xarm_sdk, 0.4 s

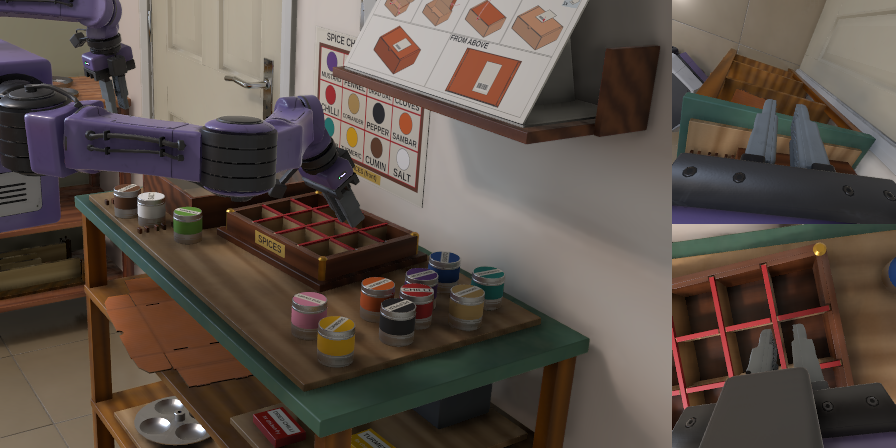R 593 -270 938, 53 -2 -85, -1 -100 2, 20. L 479 395 1004, 19 7 -98, 98 8 20, 18. Base. Camera -349 -1414 1466, 59 73 -35, 79 -61 5
right.set_servo_cartesian([592.9, -270.0, 937.8, 178.9, -32.1, -0.1])
right.set_gripper_position(183)
left.set_servo_cartesian([478.7, 395.3, 1003.6, 168.4, -3.0, 95.6])
left.set_gripper_position(163)
base.move(0.0, 0.0, 0.0)

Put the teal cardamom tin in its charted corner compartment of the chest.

right.set_servo_cartesian([626.0, -371.3, 946.5, 173.1, -35.1, -15.4])
right.set_gripper_position(661)
left.set_servo_cartesian([479.0, 395.0, 1003.7, 168.4, -3.1, 95.6])
